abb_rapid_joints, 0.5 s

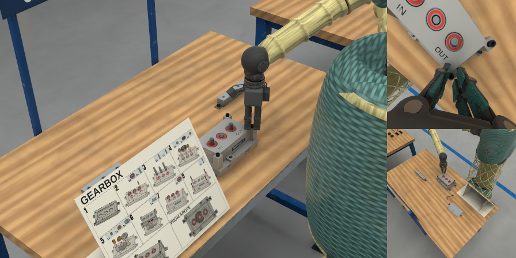R joints 104 71 54 131 78 70 -143, 517 -333 94, 0 0 -100, 40 -92 0, 17. Torso joints 803. Base. Camera -146 1079 1242, 43 -68 -60, -85 -52 -2
MoveAbsJ [104.1,71.3,53.7,131.0,77.9,69.8,-143.2], vmax, fine, tool0;
g_MoveTo 17.0;
Set_torso [803.5];
Set_base [0.0,0.0,0.0];

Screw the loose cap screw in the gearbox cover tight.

MoveAbsJ [105.1,71.3,52.7,131.0,78.2,69.5,-155.8], vmax, fine, tool0;
g_MoveTo 0.0;
